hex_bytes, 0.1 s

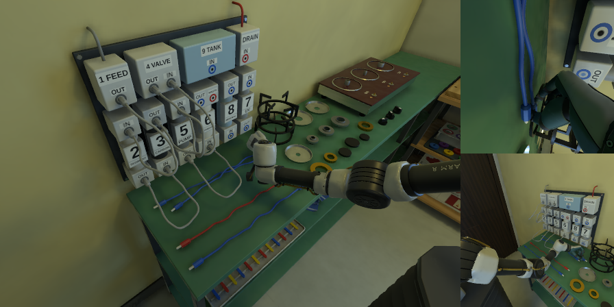R 148 667 771, 57 62 54, -69 0 72, 3, tips 15 33 124, 16 59 125, 6 43 73, -10 40 64, -21 39 58. Base. Camera 1481, 1 67 74, 100 -1 0

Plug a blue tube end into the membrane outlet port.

7F57FC7F5800800800FF580280D7FC8008008008018037EB8018007E97FD8007E9800800800
